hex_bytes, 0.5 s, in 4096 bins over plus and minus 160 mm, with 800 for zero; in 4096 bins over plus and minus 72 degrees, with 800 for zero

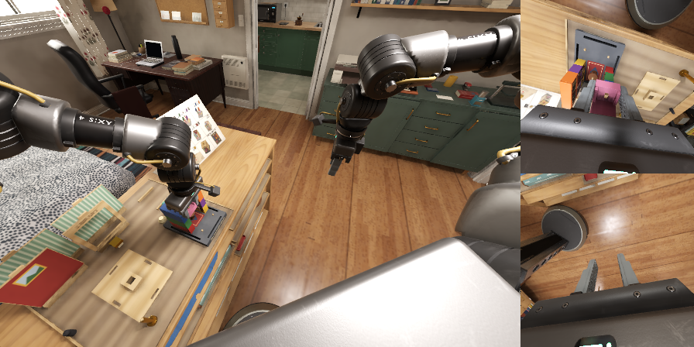R 225 397 386, 0 100 0, 38 0 93, 37. L -227 508 305, -16 98 6, -33 0 -94, 41. Base. Head -18 48. Camera 718, 0 74 67, 100 0 0

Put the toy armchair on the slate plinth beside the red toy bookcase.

800800800800800800AAE8F77F1C948097FE818B77800800800800800
